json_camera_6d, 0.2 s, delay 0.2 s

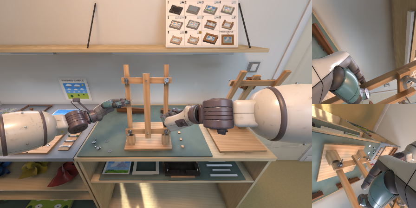R 71 42 592, -11 -31 95, -83 55 8, 4, tips 22 40 153, 24 76 155, 9 54 93. L -154 -13 668, 98 -21 -5, 0 25 -97, 1, tips 23 -44 153, 24 -74 155, 9 -56 78. Base. Head 0 30. Camera 1443, 0 -87 -50
{"right": {"position": [0.071, 0.042, 0.592], "rotation": [0.546, 0.776, 0.315, -0.830, 0.551, 0.081], "gripper": 0.004, "thumb": [0.022, 0.040, 0.153], "index": [0.024, 0.076, 0.155], "middle": [0.009, 0.054, 0.093]}, "left": {"position": [-0.154, -0.013, 0.668], "rotation": [-0.211, -0.945, -0.248, 0.003, 0.253, -0.968], "gripper": 0.001, "thumb": [0.023, -0.044, 0.153], "index": [0.024, -0.074, 0.155], "middle": [0.009, -0.056, 0.078]}, "base": [0.000, 0.000, 0.000], "head": [0.001, 0.525]}

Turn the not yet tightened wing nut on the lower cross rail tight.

{"right": {"position": [0.064, 0.074, 0.600], "rotation": [0.776, 0.577, 0.254, -0.624, 0.763, 0.172], "gripper": 0.004, "thumb": [0.022, 0.040, 0.153], "index": [0.023, 0.076, 0.155], "middle": [0.009, 0.054, 0.093]}, "left": {"position": [-0.154, -0.012, 0.669], "rotation": [-0.210, -0.946, -0.247, 0.002, 0.252, -0.968], "gripper": 0.000, "thumb": [0.025, -0.068, 0.144], "index": [0.028, -0.052, 0.146], "middle": [0.009, -0.056, 0.078]}, "base": [0.000, 0.000, 0.000], "head": [0.001, 0.525]}
